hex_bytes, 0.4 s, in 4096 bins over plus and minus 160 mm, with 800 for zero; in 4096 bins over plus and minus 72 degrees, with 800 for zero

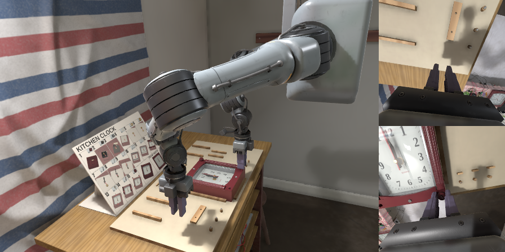R 186 615 1060, 0 100 0, 44 0 90, 19. L -70 582 738, 0 100 0, 90 0 -43, 18. Base. Camera 697, -2 37 93, 100 6 0

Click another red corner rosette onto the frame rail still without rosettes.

7FF8007F2800800800FF4800800800800800800CEF800800800
